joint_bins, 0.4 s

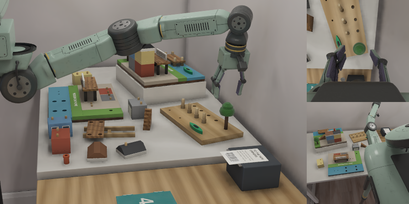R joints -10 110 98 40 81 107 62, 882 -79 155, -1 21 -98, 100 0 -1, 69. Torso joints 579. Base. Camera 337 -1395 645, 21 91 -36, 98 -22 2

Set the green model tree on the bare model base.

127 124 129 131 129 124 126 146 128 128 128 128
